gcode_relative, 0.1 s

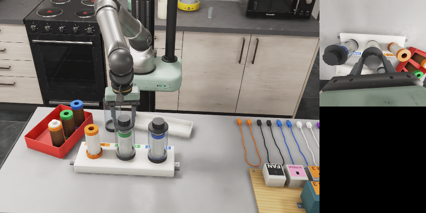R 651 6 215, 0 0 -100, 14 -99 0, 55. Base. Camera 1514 161 911, -81 -3 -59, -5 100 2

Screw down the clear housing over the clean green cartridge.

G4 P0
